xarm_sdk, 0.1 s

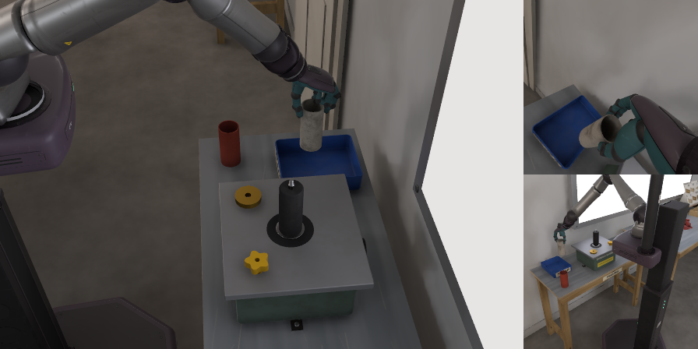R 648 128 241, 0 0 -100, 98 19 0, 45, tips 15 16 124, 24 76 126, 6 77 125, -10 43 56, -22 42 51. Camera 338 -938 1098, 13 71 -69, 98 -19 -1
arm.set_servo_cartesian([648.4, 127.8, 241.4, -179.7, 0.0, 100.9])
arm.set_gripper_position(402)
arm.move_thumb(14.8, 16.3, 124.5)
arm.move_index(23.9, 76.4, 125.6)
arm.move_middle(6.4, 76.9, 125.3)
arm.move_ring(-10.5, 42.5, 55.9)
arm.move_little(-22.1, 41.8, 51.0)

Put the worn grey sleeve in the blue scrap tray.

arm.set_servo_cartesian([664.3, 166.5, 194.4, -180.1, 0.3, 104.9])
arm.set_gripper_position(270)
arm.move_thumb(15.2, 29.2, 122.9)
arm.move_index(22.6, 70.1, 125.0)
arm.move_middle(6.2, 70.4, 123.9)
arm.move_ring(-10.7, 42.7, 55.6)
arm.move_little(-21.6, 41.8, 50.9)
